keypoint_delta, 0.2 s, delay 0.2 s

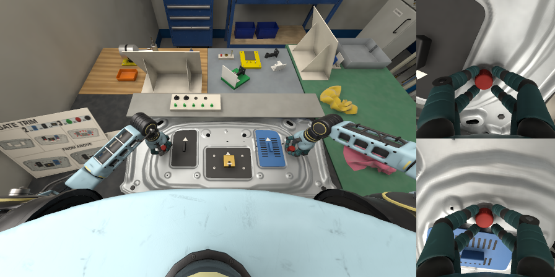R 415 639 252, 0 100 -1, 18 0 -98, 19, tips 18 -18 131, 19 18 131, -19 17 131, -19 -17 131. L -226 640 257, 0 100 0, -87 0 -49, 18, tips 18 17 131, 19 -17 131, -19 -17 131, -19 17 131. Base. Head 0 64. Camera 635, 0 90 43, 100 0 0

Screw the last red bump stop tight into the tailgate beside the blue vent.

R500500500502499490497499510t500506500i500495500m500495500r500505500 L500500500509501506490501495t500495500i500506500m500506500r500495500 B500500500
